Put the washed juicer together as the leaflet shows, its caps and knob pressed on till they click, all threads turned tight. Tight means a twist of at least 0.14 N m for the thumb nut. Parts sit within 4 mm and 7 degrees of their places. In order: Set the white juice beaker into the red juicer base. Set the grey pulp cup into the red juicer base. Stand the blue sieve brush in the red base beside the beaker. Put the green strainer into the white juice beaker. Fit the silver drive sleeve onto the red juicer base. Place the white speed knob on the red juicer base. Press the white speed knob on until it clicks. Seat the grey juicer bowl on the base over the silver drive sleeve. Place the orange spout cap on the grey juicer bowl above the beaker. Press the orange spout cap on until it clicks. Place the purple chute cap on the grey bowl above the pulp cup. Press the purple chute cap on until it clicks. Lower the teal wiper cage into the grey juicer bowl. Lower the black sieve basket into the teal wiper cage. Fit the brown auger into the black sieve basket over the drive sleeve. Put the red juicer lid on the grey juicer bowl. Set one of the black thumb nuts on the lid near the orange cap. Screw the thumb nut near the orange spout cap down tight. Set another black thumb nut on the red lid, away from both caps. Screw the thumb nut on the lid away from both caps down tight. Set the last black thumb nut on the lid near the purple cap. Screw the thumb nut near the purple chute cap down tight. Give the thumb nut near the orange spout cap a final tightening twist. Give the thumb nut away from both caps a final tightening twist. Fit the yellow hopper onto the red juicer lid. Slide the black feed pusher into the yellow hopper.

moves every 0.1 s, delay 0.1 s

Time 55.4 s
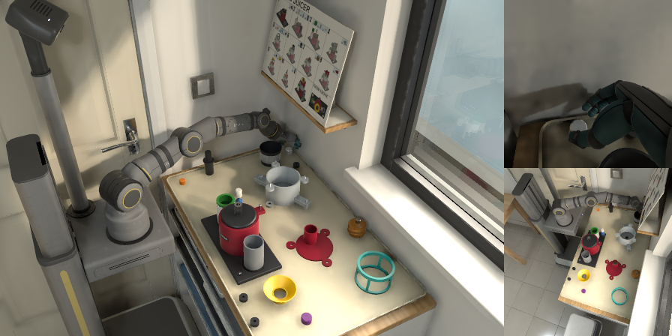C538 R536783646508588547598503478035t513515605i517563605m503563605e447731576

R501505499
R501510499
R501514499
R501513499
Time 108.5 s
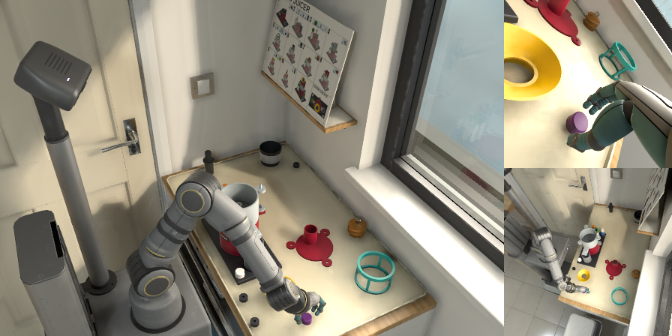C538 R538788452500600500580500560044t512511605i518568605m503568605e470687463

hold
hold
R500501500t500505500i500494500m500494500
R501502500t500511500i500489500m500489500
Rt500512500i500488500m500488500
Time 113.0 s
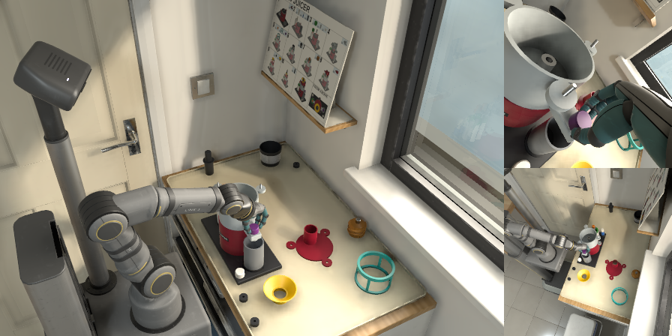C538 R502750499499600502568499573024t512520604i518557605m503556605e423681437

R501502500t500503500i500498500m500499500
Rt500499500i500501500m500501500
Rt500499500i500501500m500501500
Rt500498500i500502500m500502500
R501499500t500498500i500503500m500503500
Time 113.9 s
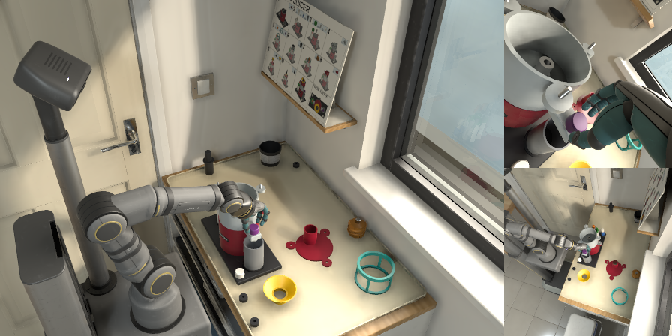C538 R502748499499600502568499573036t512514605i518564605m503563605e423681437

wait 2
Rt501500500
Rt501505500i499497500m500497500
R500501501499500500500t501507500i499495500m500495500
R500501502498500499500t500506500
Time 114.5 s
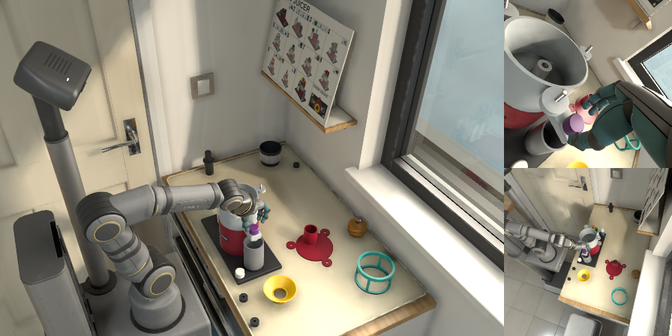C538 R502746499499600502568499573040t513513605i518566605m503566605e422681437

Rt500505500i500495500m500495500
R501501501t500505500i500495500m500495500
Ri500495500m500495500
Rt500505500i500495500m500495500
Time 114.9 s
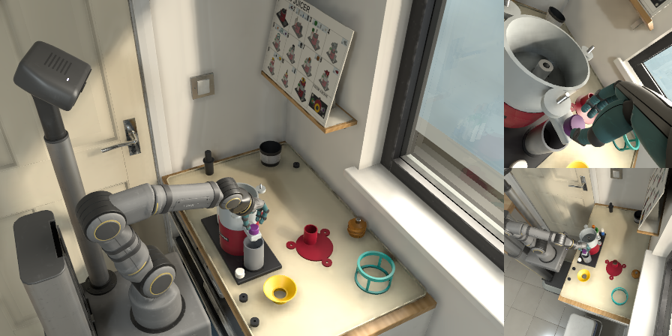C538 R502747500500600500568500573027t513520605i517560605m503560605e422681438

Rt500505500i500495500m500495500
Rt500505500i500495500m500495500
Rt500505500i500494500m500495500
Rt500505500i500494500m500495500
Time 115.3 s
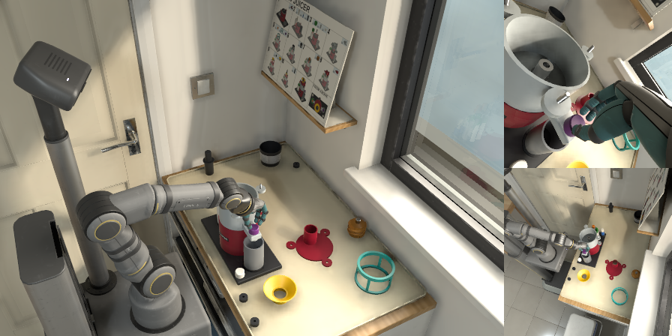C538 R502747500500600500568500573017t513525605i517555605m503555605e422681438

Rt499505500i500494500m500495500
Rt499505500i500494500m500495500
R501504499t500506500i500494500m500494500
R502508498t500506500i500494500m500494500
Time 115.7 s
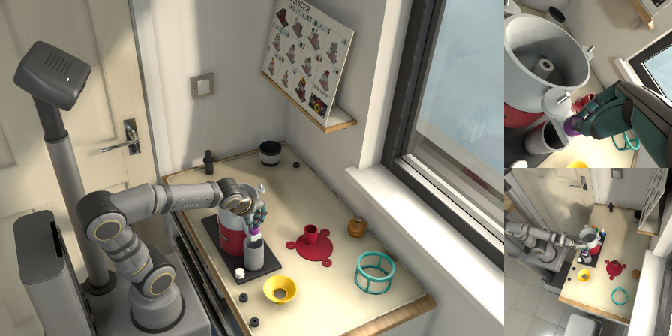C538 R502747500500600500568500573004t513531605i517547606m503548606e422681438

R502511498t501505498i500495498m500498499
R502512498t503523490i499484493m501492496
R501512499t503526488i498483492m501491496
R501513500t508545468i497471480m501485491
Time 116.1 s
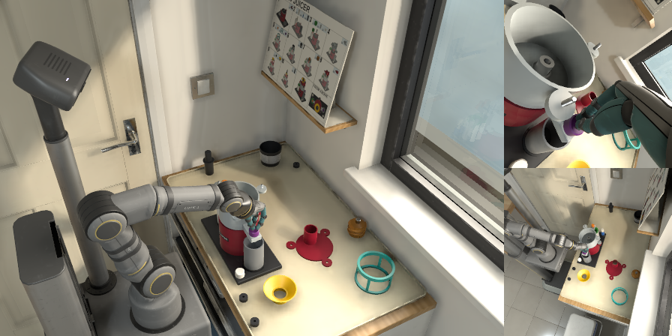C538 R502749499500600501569499573000t512534605i517541605m503543604e423680438

R500516500t509542469
R498518499t506529482i498482489m501490494
R497518498t507528482i498482489
Rt507530480
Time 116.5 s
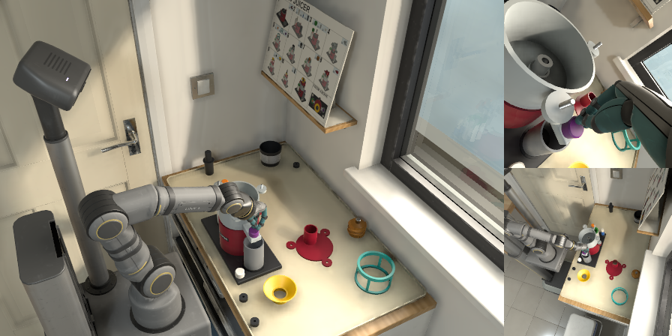C538 R503749500501600502569498572000t511541603i517537603m504541604e423680438

Rt507527483i498484490m502491495
Rt506524486i498486492m502492496
Rt507526484i498484491m502491495
R497516498t507530479i498482488m501489493
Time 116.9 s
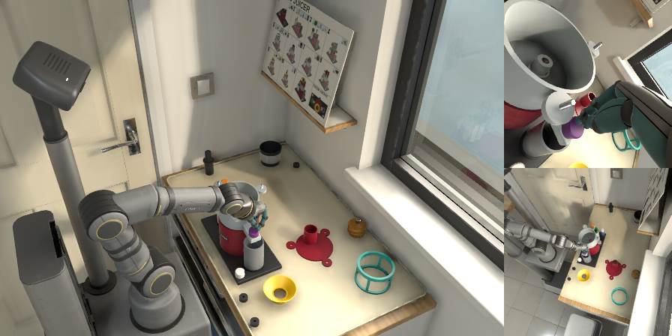C538 R503750500501600502569497572000t510542602i517536603m503541604e423680438

R497511499t504514494i499493497m499494498
R497506499t504517492i499491495m499493497
R497500499t507527483i498484490m501489494
R499494499t506520490i500488494m501492496
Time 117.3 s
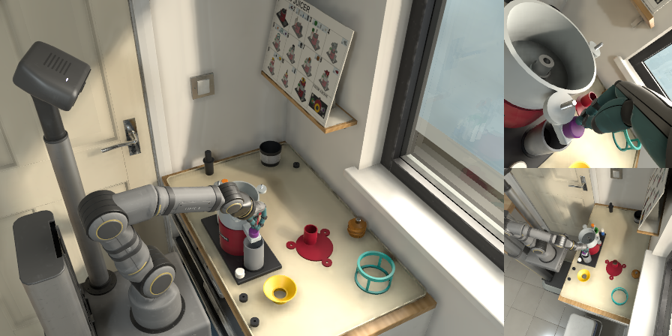C538 R502749500501600502569498573000t510541603i516537603m503542605e423680438

R499487501
R500483502t505518491i499490495m502493497
R500487501t504505498i500498499m502497499
Rt504504499i500499499m502498499
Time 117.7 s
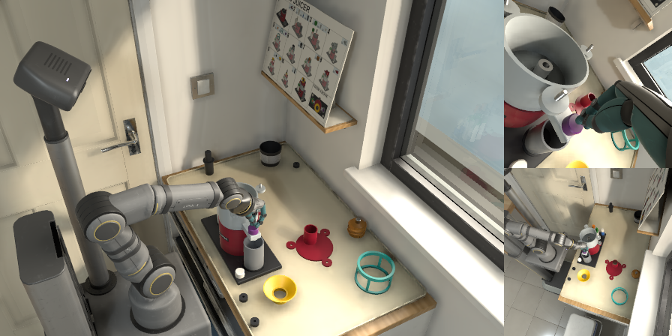C538 R502746500500600500568500573000t510542602i517537604m502541605e422681437

Rt504507497i500496498m501496498
Rt505518491i498489494m501492496
Rt503515492i499490496m501493497
Rt502510495i500494498m501495498
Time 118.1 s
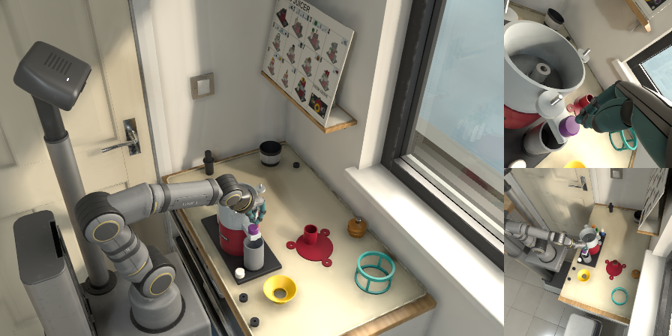C538 R502744500500600500568500573000t511543602i518537604m503542605e421681437

Rt501503498i501499500m500498499
Rt501498500i502502501m500499500
Rt499494501i500505502m500501501
Rt499496500i500504501m500501500
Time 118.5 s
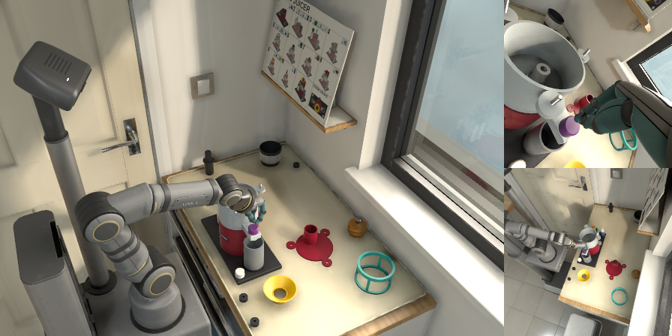C538 R502744500500600500568500573000t511541602i520539604m502542605e421681437

Ri501502501
Rt499498500m499500500
Rt499499500i501501500m500499500
R503499500500501500500i501501500
R514493499500507500500t499495501i502504502m500503501
R528488499500514499500t498487501i502512503m499509501
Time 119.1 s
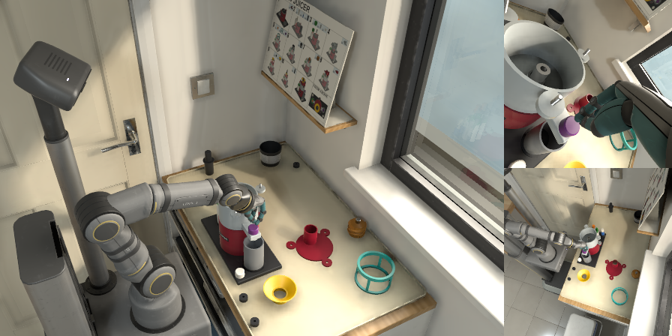C538 R502744500500600500569500573000t511540602i520539604m502542605e421681437

R545492496501522499500t498482501i502517503m499514501
R556500494501526498500t499484501i500515501m500512500
R561509491501528498500t501491501i500513501
R562514490501526497500i499508499m501503499
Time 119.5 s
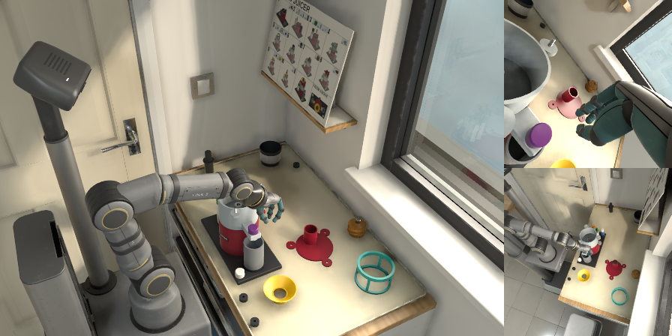C538 R515741499501600501583499555014t509526603i522552608m501553606e427678445

R562517489501524497500t502499501i498501499
R562519489501521497500i498498499m501500500
R562520489501520498500i498498499m501500500
R561521488501518498500
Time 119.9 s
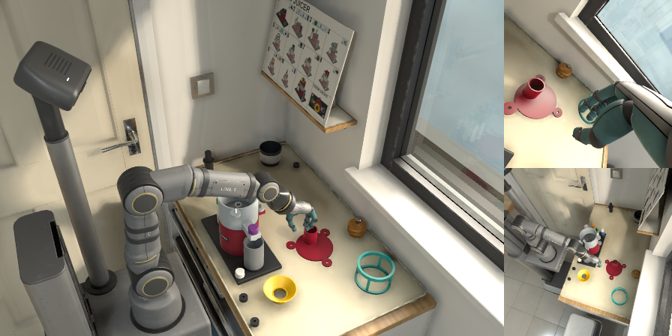C538 R537747495504600501596496528022t511522604i520557607m502556605e442677455

R560521488500517498500
R560522488500515497500t501501501i499499499
R560522489500514498500
R561522489500513498500
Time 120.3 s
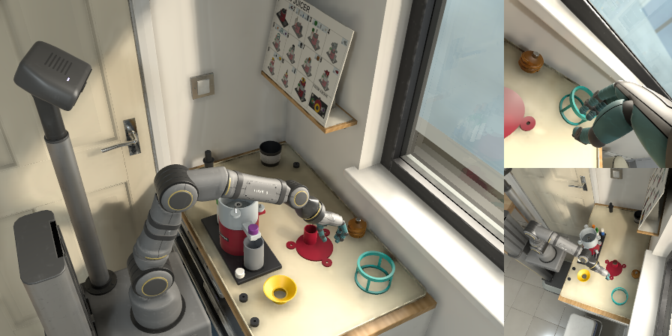C538 R556753492505600501599495509021t511522604i519556606m503556605e461682462

R561522490499512498500
R561523490499512498500
R560523491500511498500
R559522491500511498500
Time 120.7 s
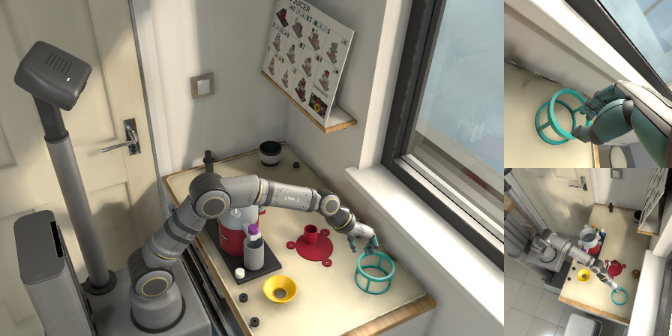C538 R580762488507600499599493491020t512523605i518555605m503556605e478694468

R553519492500509498500
R544516494500508498500
R527510496
R513505499
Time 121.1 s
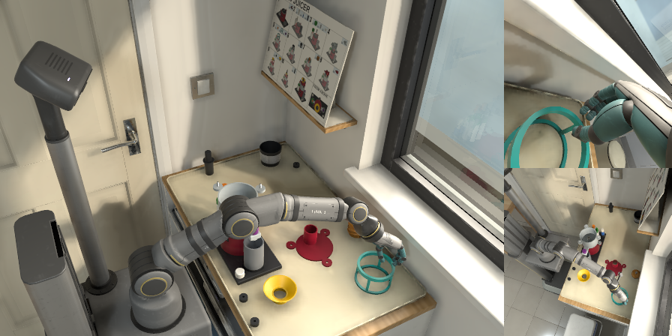C538 R600769485508600498597492479019t512523605i518555605m503556605e494715470

hold
hold
hold
hold
hold
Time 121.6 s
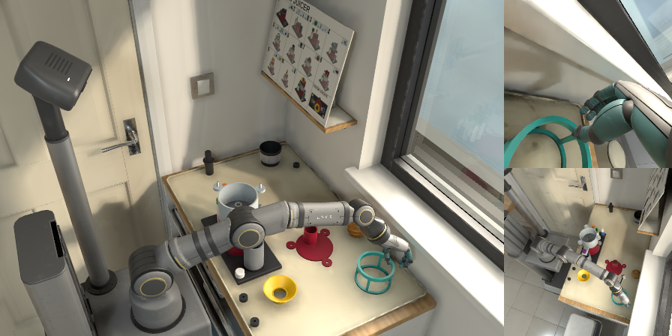C538 R603771485509600498597491477019t512523605i518555605m503556605e497721470

R499499499
R498499499
hold
hold
R500500500
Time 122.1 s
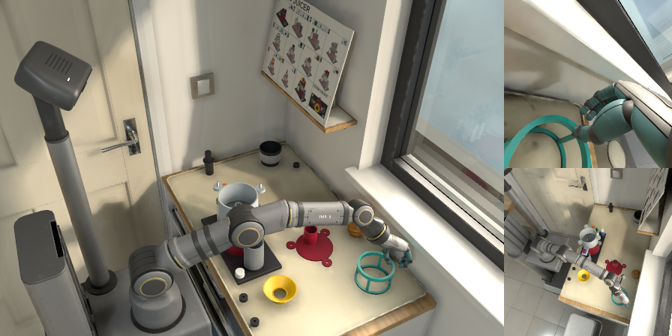C538 R603770485509600498597491478019t512523605i518555605m503556605e496720470

hold
hold
R500510498
R500518496500501500500
R500517497
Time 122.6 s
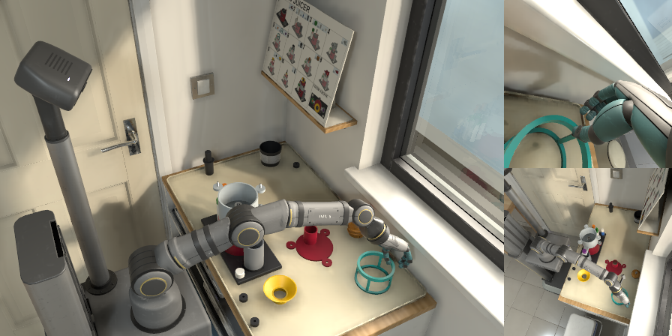C538 R602771485509600498597491478019t512523605i518555605m503556605e496720470

R500508498
hold
hold
hold
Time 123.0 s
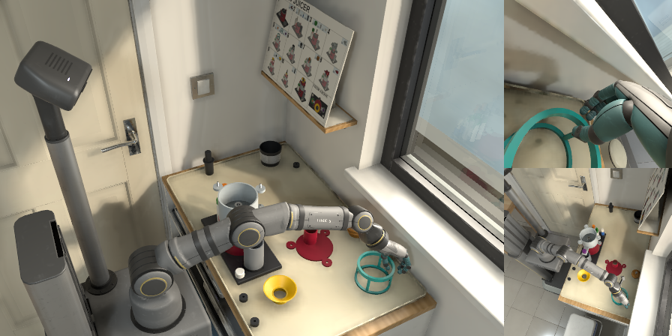C538 R602776484509600498597491477019t512523605i518555605m503556605e496721470

R500500500t500504500i500498500m500497500
R501501501t500506500i500495500m500494500
hold
R500501500t500506500i500495500m500494500
Rt500506500i500495500m500494500
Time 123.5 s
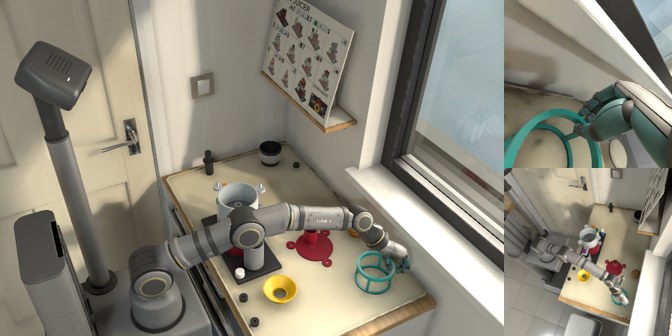C538 R603776484509600498597491477011t512528605i518551605m503551606e497722470

Rt500506500i500495500m500494500
Rt500506500i500495500m500494500
Rt501509497i499495498m500497498
Rt503526487i499484492m501492495
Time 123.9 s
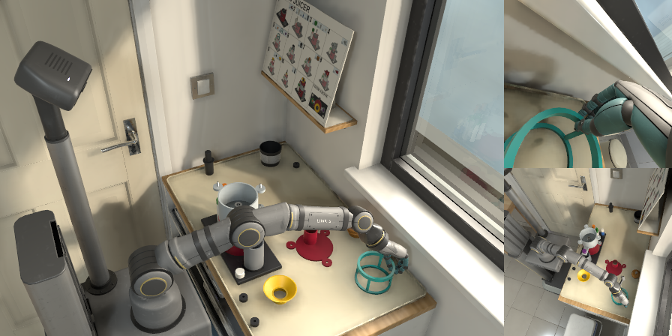C538 R603776484509600498597491477002t512532606i518547606m503546607e497721470

Rt506539473i498475484m501486490
Rt507542469i497472482m501484490
R500497499i493474484m501483490
R496486498500499500500t507536477i496477487m500484492
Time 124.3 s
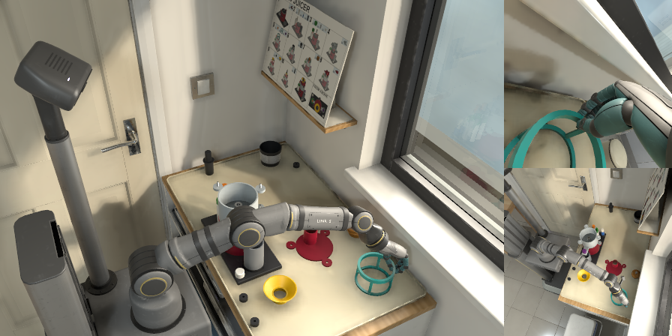C538 R602776484509600498597491477000t511535604i519546605m504547605e497722470

R491471496500498500500t507531483i498480490m500487493
R484458492500497500500
R477452488500497500500t507531482m502487493
R469451486500497500500
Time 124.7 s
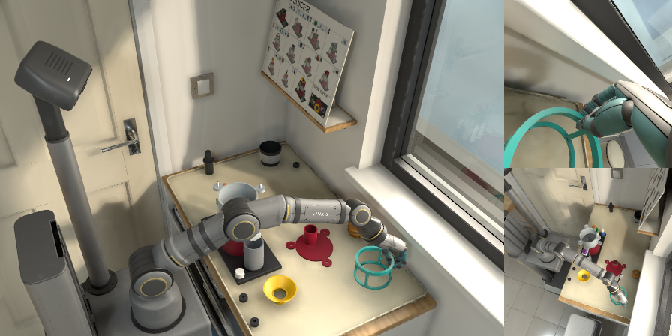C538 R600768483509600498597491479000t512534604i517547605m501545605e494714469

R463452487500497501500t506534480i499477487
R460455488500497501500t506537476i499474485m503488493
R458458489t507540472i499472483m503487493
R456460490499498501500t507541470i498471482m503486492
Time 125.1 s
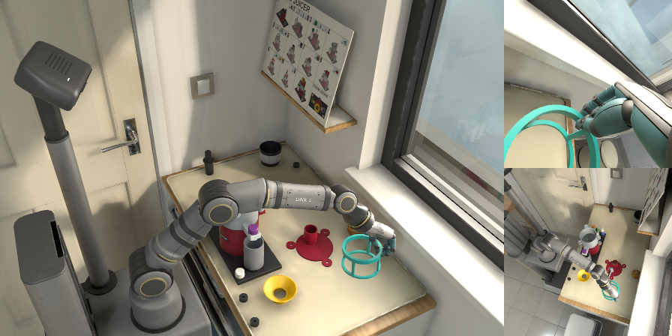C538 R586749478509600499598490483000t513534604i517547605m503544605e481696465

R455461492499498501500
R460466493500498501500
R467472495500498501500
R480483497
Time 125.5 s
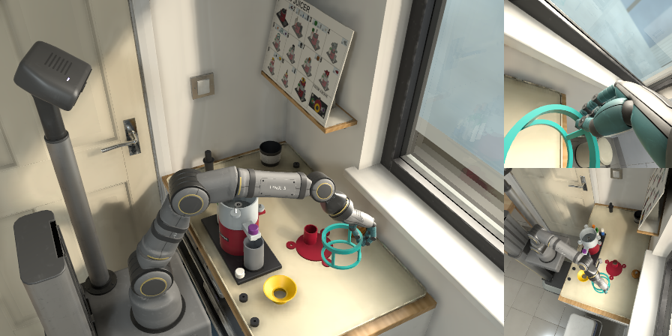C538 R572737475510600498598490485000t514534604i518547605m503544605e465684461

hold
Rt504536476i498474485m502488493
R501499500t503531482i498478488m502490494
hold
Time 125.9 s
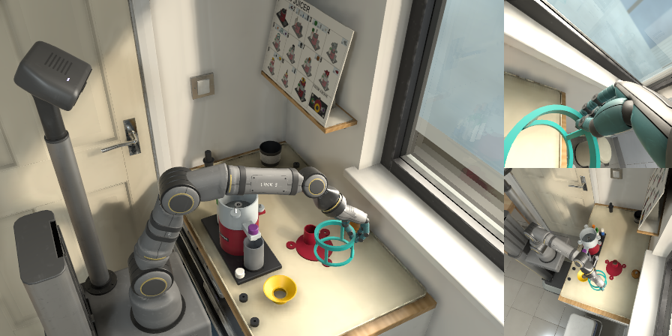C538 R567733474509600498599491486000t513534604i518547605m503544605e460682459

hold
hold
Rt503532481 B500503500
Rt504533481i498478488 B500512500
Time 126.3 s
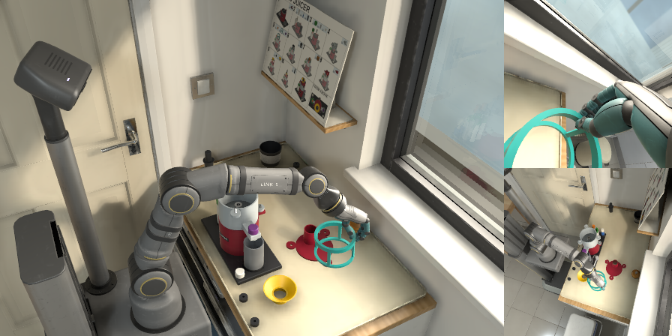C538 R567733474509600498599491486000t513534604i518546605m506546605e460682459

Rt504534479i498477487m499487493 B500526501
B500539501
Rt505535478 B500550501
Ri498476486m504487493 B499558501
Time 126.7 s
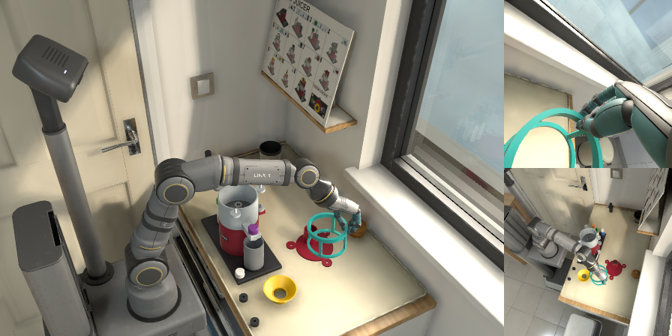C538 R562733485509600499599491486000t512534604i518546605m501545605e456682468

Rt505533480i498478487m504488493 B499563501
Rt505531483i498479489m504489494 B500564501
B500563501
Rt505531482 B500559501
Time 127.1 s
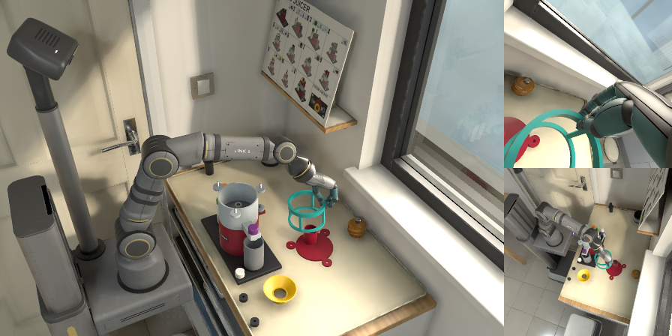C538 R550733510509600498599491486000t512534604i518546605m504546605e445682491

B500551501
Rt505533481i498482490 B500541500
Rt507534480m496487493 B500528500
Rt509535479m496485492 B500515500
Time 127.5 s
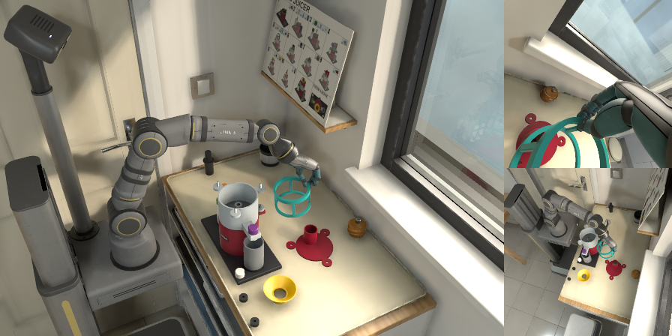C538 R541733528509600498599491487000t509533604i518543604m508547606e435682511

Rt511535479i499483490m496484491
Rt512536478i499482490m497483491
Rt512537477
Rt512537476i499480489
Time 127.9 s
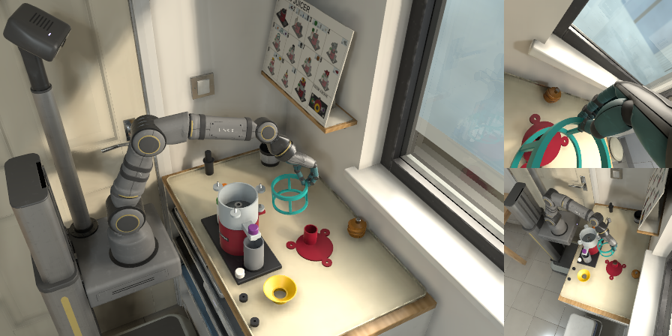C538 R540733530509600498599491487000t508533604i517543604m504547606e433682514

Rt512538475i499479487
Ri499478487
Rt511539473i498477486
Rt511540473m501484491
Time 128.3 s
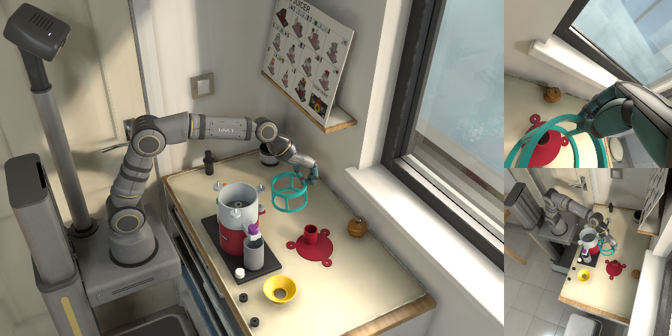C538 R540733530509600498599491487000t511533604i517544604m504546605e433682514

Rt511541471i498476485m501483490
hold
Rt511541470m502484491
Rt511539474i498478487m502486492
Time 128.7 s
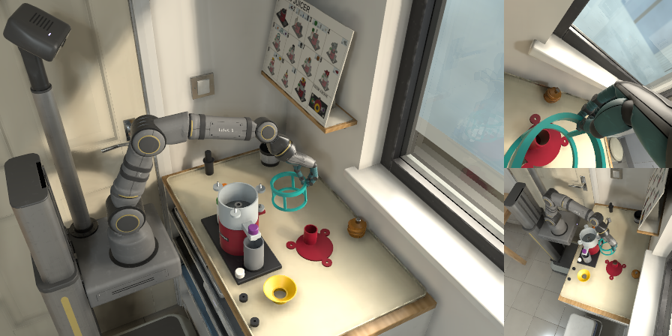C538 R540733530509600498599491487000t511533604i518544605m502546605e433682514

R500490500t510534480i498482490m502488493
R499476500t510533481
R494461499
R486452497500499501500m499487493
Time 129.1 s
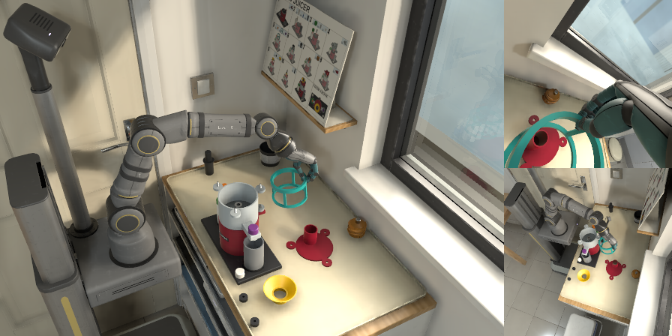C538 R540728530509600498599491487000t513533604i518545605m506546605e433682514

R472454496501498502500
R459462494501498502500t508536478i498479488m499486492
R449477492501497503500t508539473i498476485m500485491
R444490490501497503500t509542469i498473483
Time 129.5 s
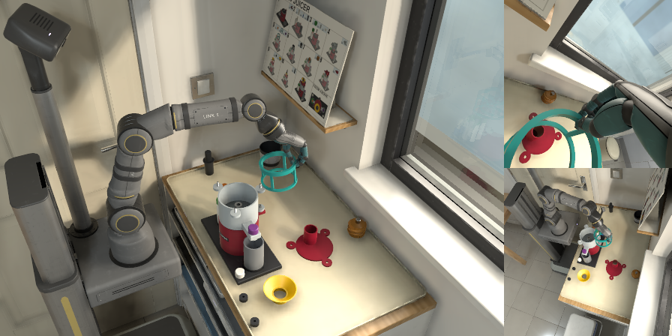C538 R529713528507600499599493489000t514533604i518545605m503545605e425679512

R444503487501496504500
R445513485501496504500m502488493
R455522486t508542469i498472482
R469527489501498502500
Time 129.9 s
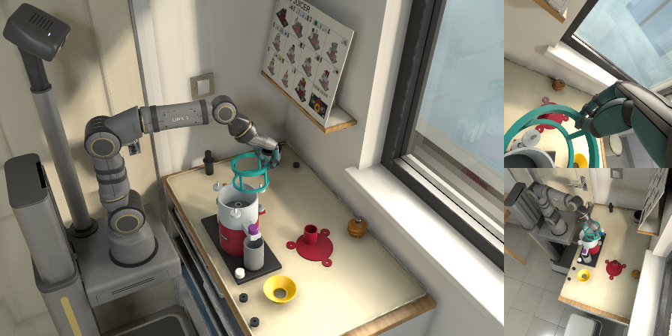C538 R509714524504600501600496493000t514534604i517546605m503543604e407677506

R484523494500499502500
R494514497
Rt507539473i498474484m502489493
Rt506534480i498478488m501491495
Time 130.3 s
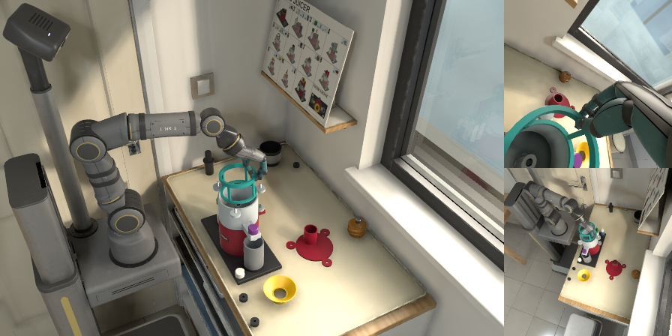C538 R502721521502600501600498494000t514534604i518546605m503543604e399678503

Rt505532482i498480489m502492496
Rm503493496
hold
Rm501491495
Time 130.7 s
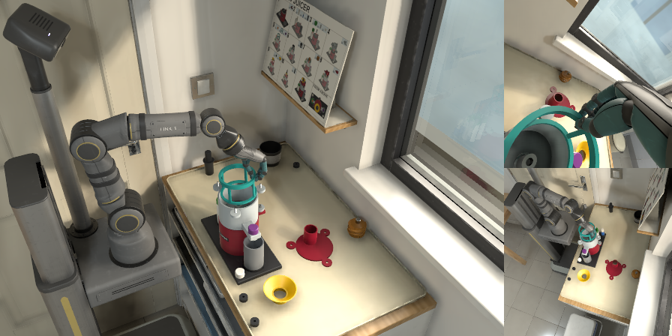C538 R502721521502600501600498494000t514533604i518546605m504544605e399678503

R502500500
hold
hold
hold
